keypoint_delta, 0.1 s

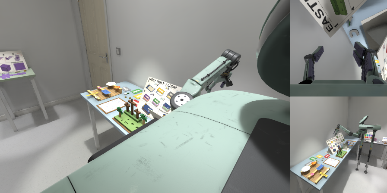R 453 343 798, 14 87 48, -95 25 -17, 87. Base. Camera 1439, 1 46 89, 100 -2 0

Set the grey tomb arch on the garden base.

R486512556486516492490508470 B500500500
